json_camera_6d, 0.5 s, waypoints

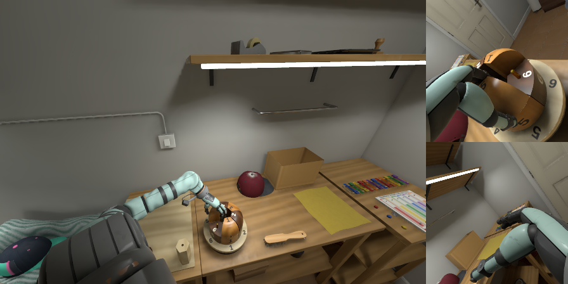R 426 435 160, -25 -45 86, 97 -18 18, 81, tips 13 -10 103, 18 89 104, 3 90 105. L 8 337 665, 10 89 45, -95 -5 30, 56, tips 12 -5 104, 17 -73 105, 3 -73 105. Base. Head 46 28. Camera 1539, -1 -88 -48
{"right": {"position": [0.426, 0.435, 0.160], "rotation": [-0.079, -0.876, -0.476, 0.966, -0.185, 0.180], "gripper": 0.081, "thumb": [0.013, -0.010, 0.103], "index": [0.018, 0.089, 0.104], "middle": [0.003, 0.090, 0.105]}, "left": {"position": [0.008, 0.337, 0.665], "rotation": [-0.290, 0.457, -0.841, -0.952, -0.048, 0.302], "gripper": 0.056, "thumb": [0.012, -0.005, 0.104], "index": [0.017, -0.073, 0.105], "middle": [0.003, -0.073, 0.105]}, "base": [0.000, 0.000, 0.000], "head": [0.809, 0.489]}

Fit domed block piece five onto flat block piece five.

{"right": {"position": [0.426, 0.435, 0.160], "rotation": [-0.078, -0.876, -0.477, 0.966, -0.184, 0.180], "gripper": 0.081, "thumb": [0.013, -0.010, 0.103], "index": [0.018, 0.089, 0.104], "middle": [0.003, 0.090, 0.105]}, "left": {"position": [0.008, 0.328, 0.660], "rotation": [-0.287, 0.458, -0.841, -0.952, -0.040, 0.303], "gripper": 0.062, "thumb": [0.012, -0.002, 0.104], "index": [0.017, -0.077, 0.105], "middle": [0.003, -0.076, 0.105]}, "base": [0.000, 0.000, 0.000], "head": [0.808, 0.488]}
